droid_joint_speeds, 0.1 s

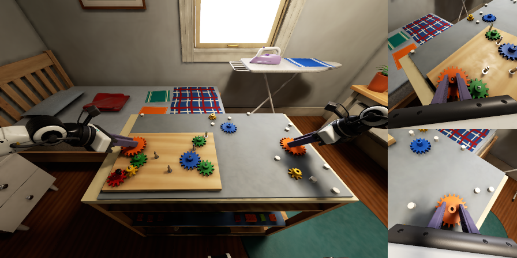R joints 93 86 -106 88 -76 51 -29, 494 -510 38, 43 19 -88, 42 -91 1, 40. L joints 93 65 -107 109 -96 36 5, 543 217 69, 48 -42 -77, -66 -75 0, 24. Torso joints 316. Base. Camera 152 -9 489, 73 -8 -68, -10 -99 0

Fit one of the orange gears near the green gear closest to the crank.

[0.00, -0.01, 0.00, -0.01, 0.00, 0.00, 0.00, 0.69, -0.07, -0.03, -0.02, -0.04, -0.05, -0.07, 0.01, 1.00, 0.000, 0.000, 0.000, 0.00]
